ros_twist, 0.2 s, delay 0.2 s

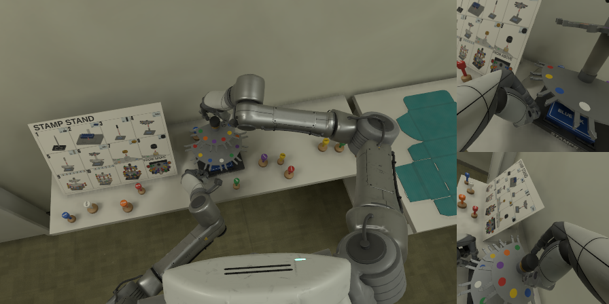R 638 -69 236, 0 -2 -100, 65 76 -1, 25, tips 14 22 134, 16 80 135, 7 46 75, -11 44 66. L 552 3 32, 46 -46 -76, -71 -71 0, 0, tips 18 -45 133, 19 -55 135, 7 -49 68, -11 -46 60. Base. Camera 81 28 1144, 43 -11 -90, -25 -97 0

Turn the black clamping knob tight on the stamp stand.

right_twist: {linear: {x: -0.001, y: -0.003, z: 0.003}, angular: {x: 0.00, y: -0.01, z: 1.82}}
right_gripper: {position: 0.026}
right_thumb: {thumb_x: 0.000, thumb_y: 0.000, thumb_z: 0.000}
right_index: {index_x: 0.000, index_y: 0.000, index_z: 0.000}
right_middle: {middle_x: 0.000, middle_y: 0.000, middle_z: 0.000}
right_ring: {ring_x: 0.000, ring_y: 0.000, ring_z: 0.005}
left_twist: {linear: {x: 0.000, y: 0.000, z: 0.000}, angular: {x: 0.00, y: 0.00, z: 0.00}}
left_gripper: {position: 0.000}
left_thumb: {thumb_x: 0.000, thumb_y: 0.000, thumb_z: 0.000}
left_index: {index_x: 0.000, index_y: 0.000, index_z: 0.000}
left_middle: {middle_x: 0.000, middle_y: 0.000, middle_z: 0.000}
left_ring: {ring_x: 0.000, ring_y: 0.000, ring_z: 0.000}
cmd_vel: {linear: {x: 0.000, y: 0.000}, angular: {z: 0.00}}
